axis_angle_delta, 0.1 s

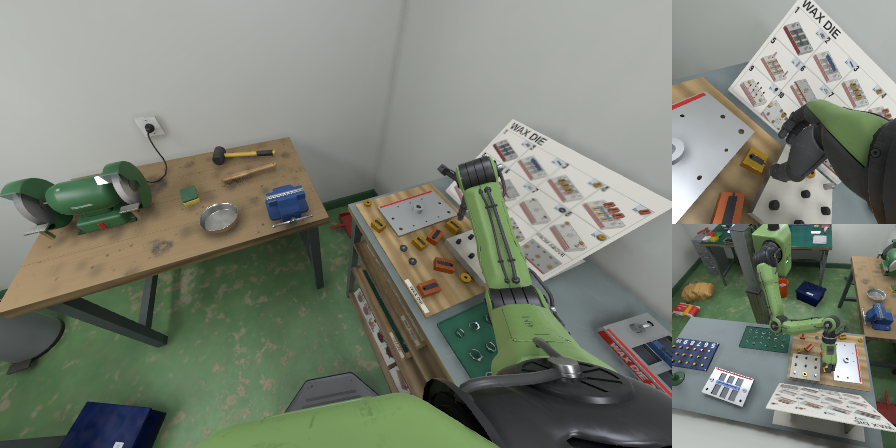R 523 -481 103, -2 -5 -100, 36 -93 4, 43, tips 15 18 124, 24 76 125, 7 76 125, -10 41 65. Base. Camera 126 -12 605, 63 -10 -77, -15 -99 0

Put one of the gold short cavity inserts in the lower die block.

position: 0.3 0.1 -0.9; rotation: 0.99 -0.15 0.00 0.5; gripper: 4.4; thumb: 0.0 -0.1 0.0; index: 0.0 0.0 0.0; middle: 0.0 0.0 0.0; ring: 0.0 0.0 0.0
base: 0.0 0.0 0.0
